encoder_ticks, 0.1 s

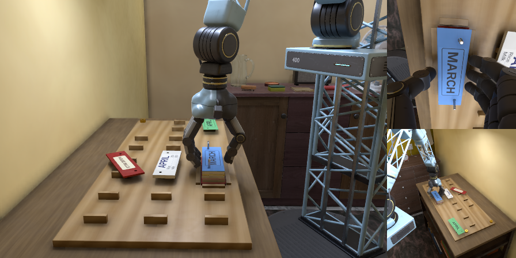R joints -17 44 0 112 -3 23 46, 636 178 61, 1 -1 -100, 90 -44 1, 59, tips 0 -42 176, 30 40 178, 0 40 178, -30 40 178. Torso joints 574. Base. Camera 1015 879 367, -40 -87 -28, -91 42 0
1853,2548,2054,3328,2014,2313,2576,59,0,-42,176,30,40,178,0,40,178,-30,40,178,574,0,0,2048

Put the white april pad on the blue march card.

1853,2545,2054,3328,2014,2315,2575,62,0,-43,176,30,42,178,0,42,178,-30,42,178,574,0,0,2048
